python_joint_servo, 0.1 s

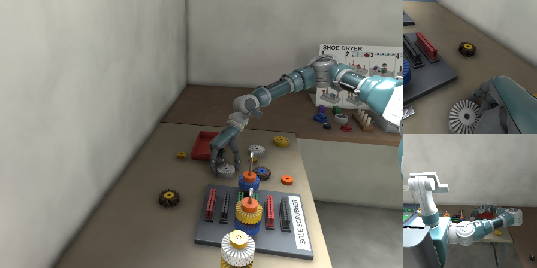R joints 98 69 -114 101 115 -36 -5, 523 -206 20, -17 33 -93, 88 48 0, 45, tips 15 6 125, 15 89 126, 6 44 74, -10 40 66, -21 39 60. Torso joints 594. Base. Camera 501 574 538, 12 -88 -45, -99 -14 1
arm.servo_j([1.706, 1.201, -1.981, 1.771, 2.010, -0.632, -0.084])
arm.gripper.move(0.045)
arm.move_thumb(0.015, 0.006, 0.125)
arm.move_index(0.015, 0.089, 0.126)
arm.move_middle(0.006, 0.044, 0.074)
arm.move_ring(-0.010, 0.040, 0.066)
arm.move_little(-0.021, 0.039, 0.060)
torso.move(0.594)
base.move(0.000, 0.000, 0.000)

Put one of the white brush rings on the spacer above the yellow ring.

arm.servo_j([1.712, 1.199, -1.992, 1.771, 2.014, -0.626, -0.088])
arm.gripper.move(0.041)
arm.move_thumb(0.015, 0.009, 0.125)
arm.move_index(0.015, 0.087, 0.126)
arm.move_middle(0.006, 0.043, 0.074)
arm.move_ring(-0.010, 0.040, 0.065)
